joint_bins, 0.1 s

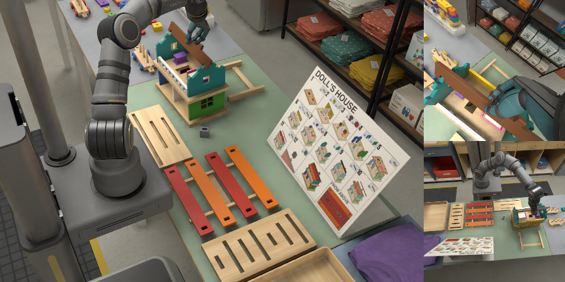R joints -65 44 -45 65 37 68 26, 449 379 248, -46 21 -86, 89 7 -45, 5, tips 13 31 105, 20 48 106, 6 48 106. Torso joints 579. Base. Camera -86 -856 1103, 32 64 -70, 90 -44 0

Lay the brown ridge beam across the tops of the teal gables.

129 128 128 128 128 128 128 0 128 128 128 128 128 128 128 128 128 128 128 128 128
